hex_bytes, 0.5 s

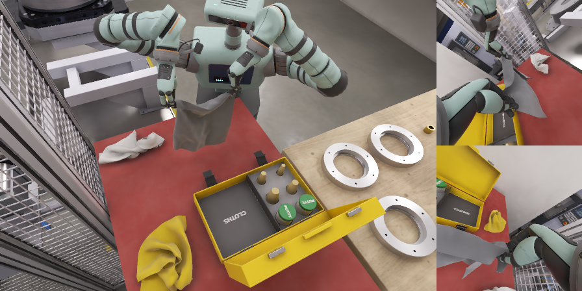R -118 515 518, 0 100 1, -17 1 -98, 0, tips 13 31 105, 18 40 105, 4 40 106. L 69 515 595, 0 100 0, 76 0 65, 0, tips 10 -48 102, 18 -40 105, 4 -33 102. Base. Camera 792, 2 81 59, 100 -3 0

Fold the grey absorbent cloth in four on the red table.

800800800800800800FFF800800800800800800800800800800800800800800800FFF800800800800800800800800800800800800
